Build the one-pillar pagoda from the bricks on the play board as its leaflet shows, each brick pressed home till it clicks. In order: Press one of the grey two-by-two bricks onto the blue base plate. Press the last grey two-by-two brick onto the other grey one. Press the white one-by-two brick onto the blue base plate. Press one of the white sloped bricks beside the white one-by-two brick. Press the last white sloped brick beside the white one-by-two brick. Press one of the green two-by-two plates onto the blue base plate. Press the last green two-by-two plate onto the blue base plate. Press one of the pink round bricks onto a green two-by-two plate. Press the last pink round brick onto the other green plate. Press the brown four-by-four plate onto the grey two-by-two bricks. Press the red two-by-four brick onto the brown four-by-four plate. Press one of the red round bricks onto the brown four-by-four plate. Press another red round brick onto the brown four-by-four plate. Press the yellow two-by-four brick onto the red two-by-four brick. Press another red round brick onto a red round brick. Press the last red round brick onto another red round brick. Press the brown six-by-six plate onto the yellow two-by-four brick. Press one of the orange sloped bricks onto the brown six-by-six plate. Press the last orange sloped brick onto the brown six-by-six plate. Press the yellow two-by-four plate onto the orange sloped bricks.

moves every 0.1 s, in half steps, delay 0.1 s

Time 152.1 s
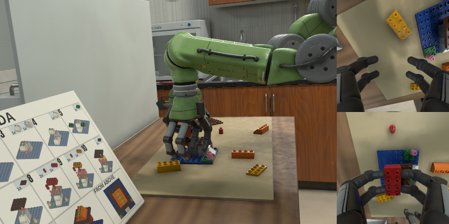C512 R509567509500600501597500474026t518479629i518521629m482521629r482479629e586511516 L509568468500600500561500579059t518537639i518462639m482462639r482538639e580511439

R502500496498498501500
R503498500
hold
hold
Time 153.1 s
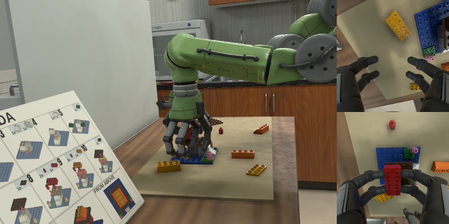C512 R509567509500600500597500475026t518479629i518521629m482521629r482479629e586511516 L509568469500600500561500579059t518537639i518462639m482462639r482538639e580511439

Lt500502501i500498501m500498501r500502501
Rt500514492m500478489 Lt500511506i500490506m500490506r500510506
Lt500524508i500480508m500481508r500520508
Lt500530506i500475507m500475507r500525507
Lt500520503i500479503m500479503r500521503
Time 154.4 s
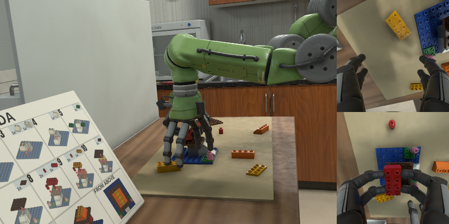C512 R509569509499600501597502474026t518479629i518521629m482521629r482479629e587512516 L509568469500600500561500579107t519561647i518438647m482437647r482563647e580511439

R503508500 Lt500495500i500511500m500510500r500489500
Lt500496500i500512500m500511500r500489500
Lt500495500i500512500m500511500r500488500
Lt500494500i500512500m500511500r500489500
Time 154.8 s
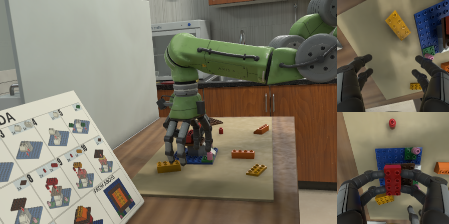C512 R509570509498600501597502474026t518479629i518521629m482521629r482479629e587512516 L509567469500600500561500579088t519555647i518450647m482448647r482551647e580511439

Lt500493500i500512500m500511500r500489500
Lt500492500i500512500m500511500r500488500
R503502500 Lt500491500i500505500m500511500r500490500
R504510502 Lt500491500i500505500m500505500r500495500
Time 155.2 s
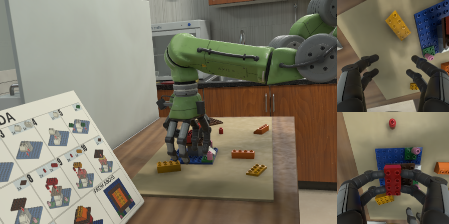C512 R509570509498600501597502474026t518479629i518521629m482521629r482479629e587512516 L509567469500600500561500579066t519545647i518463647m482462647r482537647e580511439

R506518501 Lt500491500m500505500r500497500
R508526501500500497500 Lt500499500i500502500m500502500r500498500
R508532501501500494500 Lt500492499i500514497m500516497r500485497
R508530501 Lt500497500i500501500m500501500r500499500
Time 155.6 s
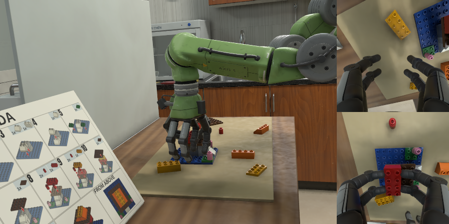C512 R509571509499600501597501474026t518479629i518521628m482522629r482479629e586511516 L509567469500600500561500579053t519538647i518469646m482469646r482531646e580511439

R508524501t500514493m500477487 Lt500493499i500506499m500506499r500494499
R506512501500500500500 Lt500499500i500494501m500494501r500506501
R506502501
hold
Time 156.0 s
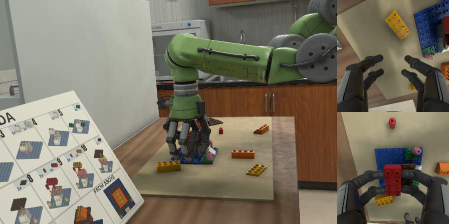C512 R509571509499600501597501474026t518479629i518521629m482521629r482479629e587512516 L509568469500600500561500579048t519533646i518468646m482469647r482531646e579511439

R506502501
hold
Lm500499500r500501500
Rt500510495i500483492m500483492r500517492
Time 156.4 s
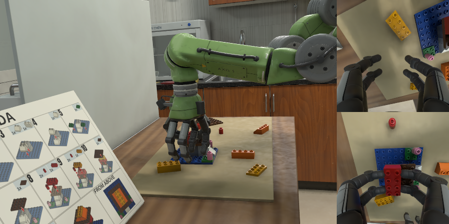C512 R509571509499600501597501474026t518479629i518521629m482521629r482479629e587512516 L509567469500600500561500579051t519533646i518467646m482467647r482533647e580511439

R503500500t500503499i500495498m500494498r500506498
Rt500499500i500500501m500500501r500500501
Rt500498500i500501500m500501500r500499500
R503500500t500498500i500502500m500502500r500499500
R503496500t500498500i500502500m500502500r500498500
R503488500t500496500i500504500m500504500r500497500
R503478500i500503500m500503500r500497500
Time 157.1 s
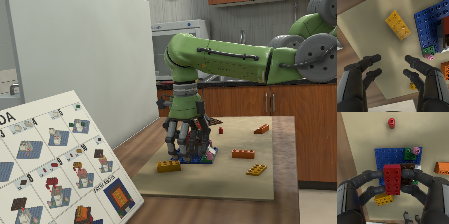C512 R509570509499600501597501474033t518475629i518524629m482524629r482476630e587512516 L509568469500600500561500579051t519533646i518467646m482467647r482533647e580511439

R503472500
R503478500t500499501i500501501m500502501r500498501
R504484502i500501501
R510488510500496500500i500501501
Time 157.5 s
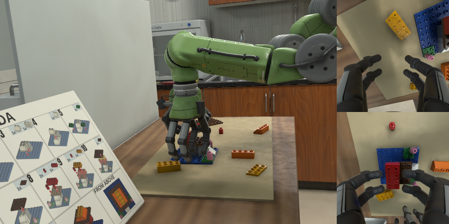C512 R510565509499600501597501475038t518472630i518527630m482527630r482473630e587511516 L509567469500600500561500579051t519533646i518467646m482467647r482533647e580511439

R518488519500490500500r500499500
R533488535500480500500i500501500
R549490550500472500500e539526521 L502496503
R561494566500464500500e548530526 L505486514500502500500
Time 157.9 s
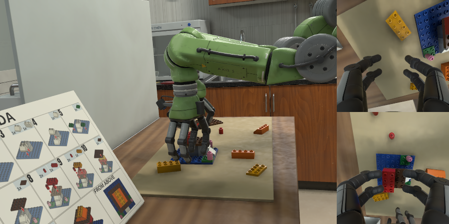C512 R516563516498600501599502488039t518472630i518528630m482527630r482472630e593515519 L509567469500600500561500579051t519533646i518467646m482467647r482533647e580511439

R569500576500460497500e552528528 L509474528
R572504580500458497500 L512470554500504500500
R574508582500458497500 L516474579500508500500
R574508582500460497500 L519476599500508500500
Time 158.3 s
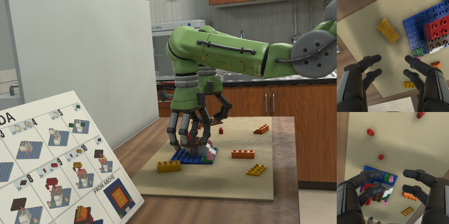C512 R531563533498600500598502519039t518472630i518528630m482527630r482472630e606521525 L511562480500600500564500577051t519533646i518467646m482466647r482533647e578509443

R574508579500462497500 L521482615500508500500
R574508579500464497500 L523488621501508502500
R570508577502466499500 L524490623503506500500
R563508568502472499500 L524494623
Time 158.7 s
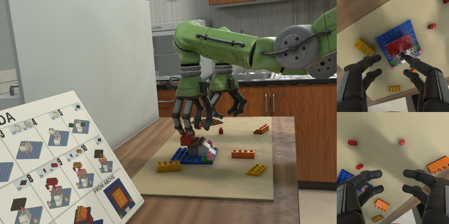C512 R547565551499600499589501545039t518472630i518528630m482527630r482472630e618523528 L515559507500600499568500573051t519533646i518467646m482466647r482533647e573505456

R552510554502478499500 L522500617501502502500
R534512534500484497500 L518508602
R520510520502490499500 L515516582
R509504508 L512526554
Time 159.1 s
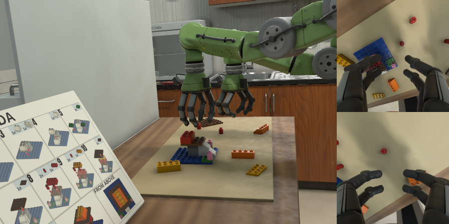C512 R555568560499600499582501557039t518472630i518528630m482527630r482472630e623523528 L520562531500600498569501572051t519533646i518467646m482466647r482534647e569499471

R503500500502500499500 L508534529
L503542510
L500544500
L499534496
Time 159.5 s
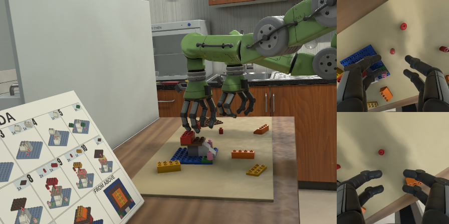C512 R555568560500600500582500557039t518472630i518528630m482527630r482472630e623523528 L520571534500600499569501573051t519533646i518467646m482466647r482534647e569500474

L500522497503500500500
L500510497
L502502496
hold
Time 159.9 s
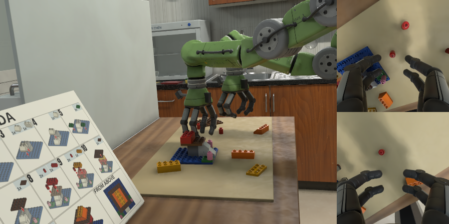C512 R555568560500600500582500557039t518472630i518528630m482527630r482472630e623523528 L520573534500600500569500573051t519533646i518467646m482466647r482534647e569501474

hold
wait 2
R500498497 L500498497
R501498494 L499498496
hold
